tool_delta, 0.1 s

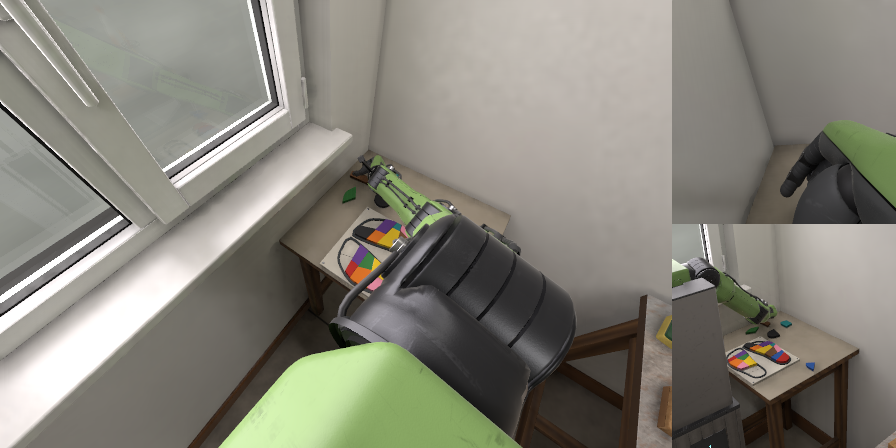R 89 690 717, -54 70 47, 65 -1 76, 26, tips 15 18 125, 15 75 125, 6 43 74, -10 40 67. Base. Head -49 55. Camera 744, 0 82 57, 100 0 0

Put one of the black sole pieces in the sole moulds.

R489500510500500500499t500500500i500500500m500500500r500500500 B500500500
